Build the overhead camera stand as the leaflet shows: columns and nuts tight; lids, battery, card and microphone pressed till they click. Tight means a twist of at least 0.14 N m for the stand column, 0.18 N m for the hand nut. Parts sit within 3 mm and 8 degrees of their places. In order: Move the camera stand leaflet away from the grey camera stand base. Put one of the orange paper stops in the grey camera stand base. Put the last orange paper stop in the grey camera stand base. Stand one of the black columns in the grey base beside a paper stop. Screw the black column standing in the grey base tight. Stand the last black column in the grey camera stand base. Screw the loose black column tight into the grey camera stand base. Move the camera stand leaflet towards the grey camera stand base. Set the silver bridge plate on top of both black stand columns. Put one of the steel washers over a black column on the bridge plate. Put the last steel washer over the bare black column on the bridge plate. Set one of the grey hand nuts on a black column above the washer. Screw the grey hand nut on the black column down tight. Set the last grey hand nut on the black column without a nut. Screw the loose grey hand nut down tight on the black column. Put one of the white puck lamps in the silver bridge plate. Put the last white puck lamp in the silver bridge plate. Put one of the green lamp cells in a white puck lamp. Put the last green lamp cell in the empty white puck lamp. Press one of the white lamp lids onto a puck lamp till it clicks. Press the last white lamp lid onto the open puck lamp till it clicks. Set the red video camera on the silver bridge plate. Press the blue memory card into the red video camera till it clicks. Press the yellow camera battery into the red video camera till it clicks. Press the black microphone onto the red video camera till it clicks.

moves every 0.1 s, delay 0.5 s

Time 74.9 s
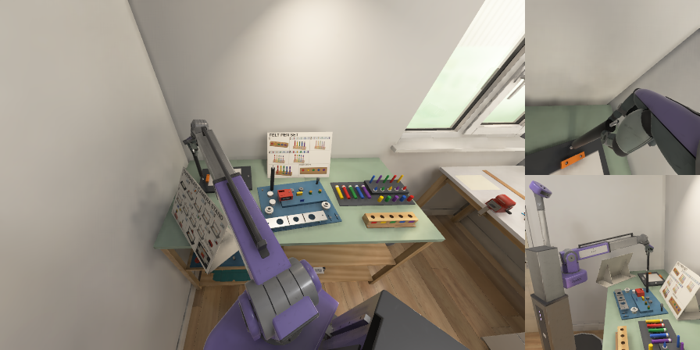C543 R401652460500600500425500566000t517534622i517565623m507533570r492528564l483531557e435604422 E451544

hold
hold
hold
Rt504521491l501500504
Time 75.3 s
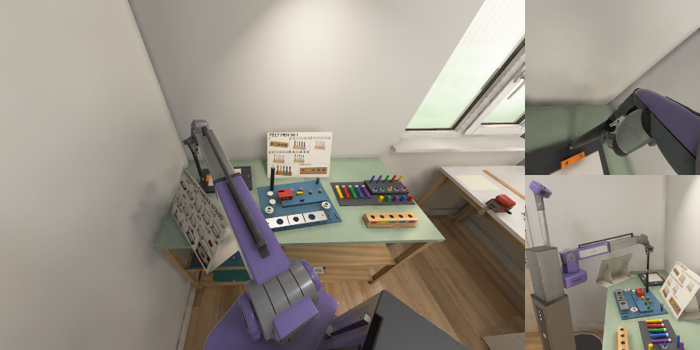C543 R401652461500600500425500566000t517534622i517565623m507533570r492528564l483531557e435604423 E451544

hold
hold
hold
Rl501500503
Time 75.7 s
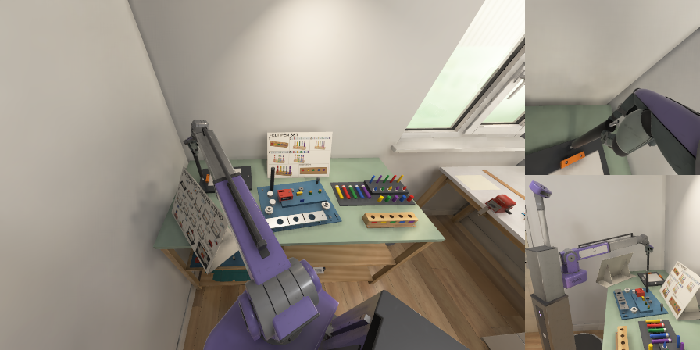C543 R401652461500600500425500566000t517534622i517565623m507533570r492528564l483531557e436604422 E451544

Rt502521492
hold
hold
hold
